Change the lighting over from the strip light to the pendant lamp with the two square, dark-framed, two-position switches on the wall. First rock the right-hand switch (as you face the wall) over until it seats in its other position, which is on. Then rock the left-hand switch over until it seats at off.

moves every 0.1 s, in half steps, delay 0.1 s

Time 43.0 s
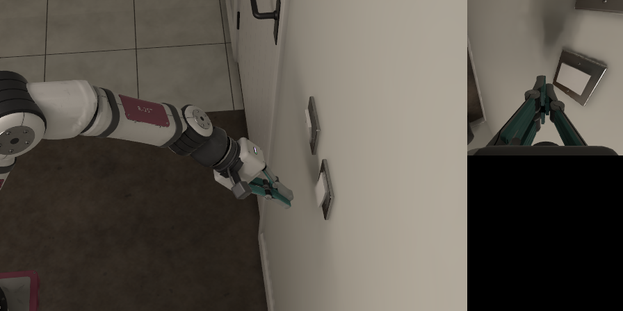C555 R531811442572569490569432526000e426715417

R546504505
R530498504
R520496503
R518494503
R514494502
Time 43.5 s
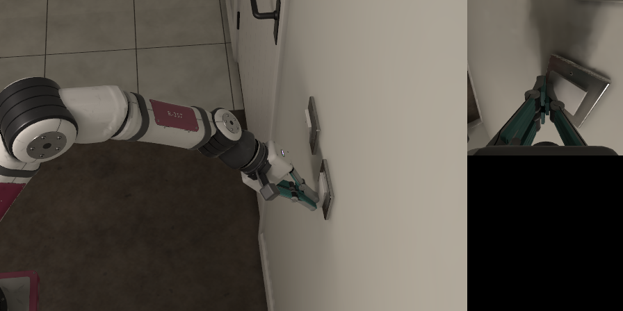C555 R542814443572569489569432526000e435721419

hold
hold
R490494503
R467492507
R438490523e464476501
R421484541
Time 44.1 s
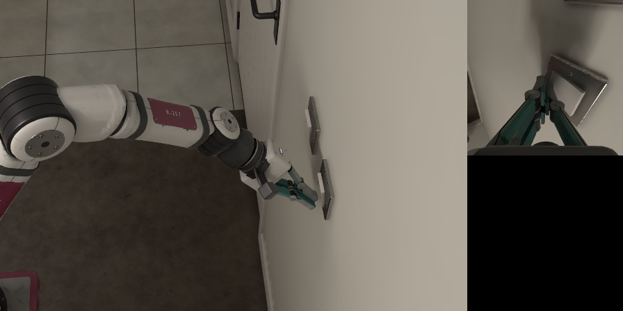C555 R541813444572569489569432526000e433720420

R428480562
R444480579500500500500
R463482586
R475482591
R486486583
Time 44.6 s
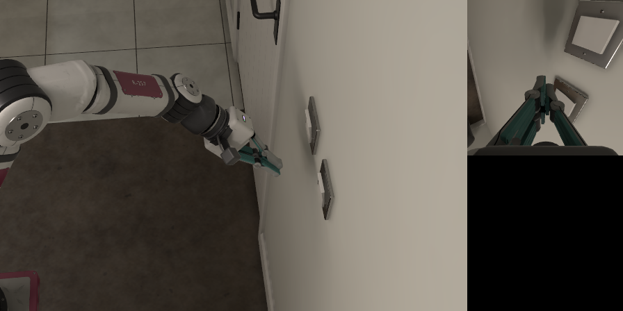C555 R524809462572568490568432526000e425716424

R496490570
R503492551
R503496535
R502496516
hold
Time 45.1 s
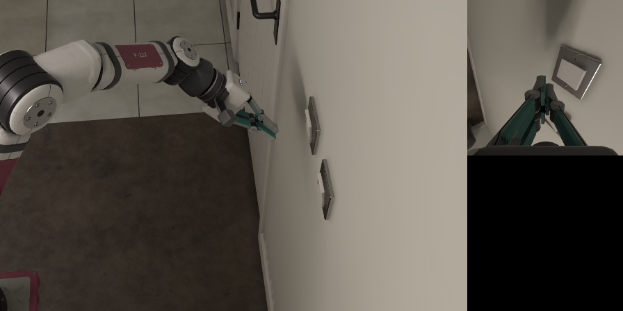C555 R523807479572568489568432526000e427721432

hold
R498496498
R502496498
R522490501e517508494
R544486502
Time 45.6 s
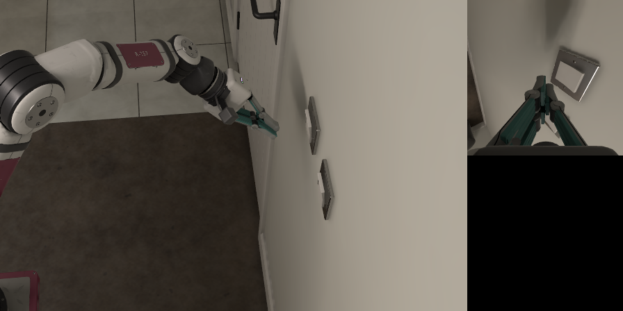C555 R524807480572568490568432526000e427721432

R556488502
R554492504
R542494502
R528496502
R518496503
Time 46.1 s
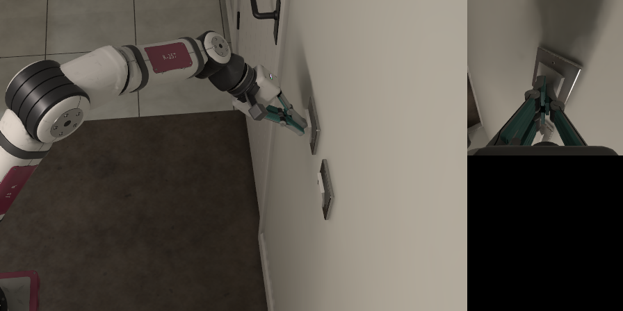C555 R538805481572569489569432526000e435727433

R518496503
R514498502
hold
hold
R492498499
R468496495
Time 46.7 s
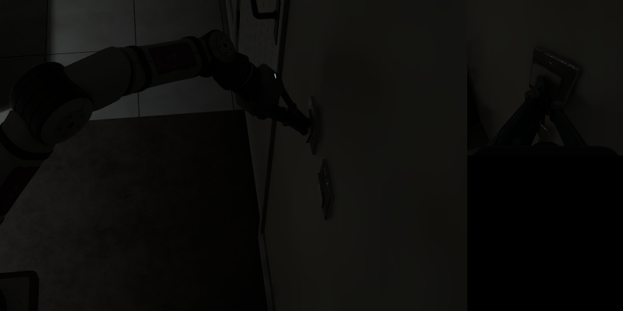C555 R539805481572569489569432526000e437729433

R436492493
R412486493500500500540
R404482492500500500540e444456480
R408478493500500500540e449460476
R418474496500500500540
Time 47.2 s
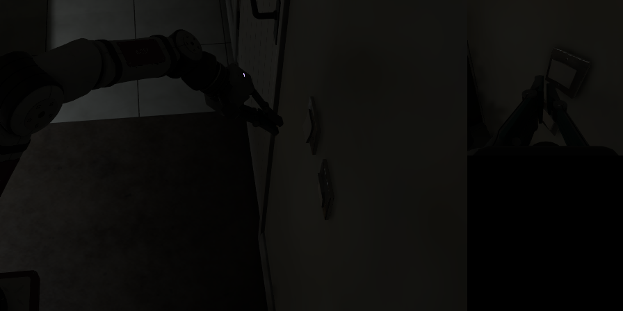C555 R522803480572568490568432526013e426720430

R434476499500502502540
R452480497500502502540
R468484499500500500540
R484490500500500500533
hold
